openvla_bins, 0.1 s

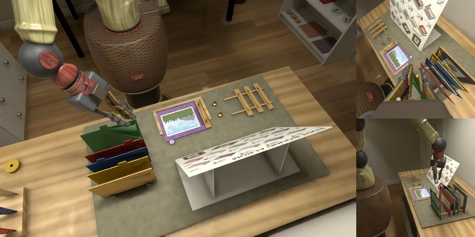R -161 1 688, 47 46 75, -28 89 -37, 14. Base. Camera 831, -4 -52 -85

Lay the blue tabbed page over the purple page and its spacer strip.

113 138 122 124 128 115 27 128 128 128
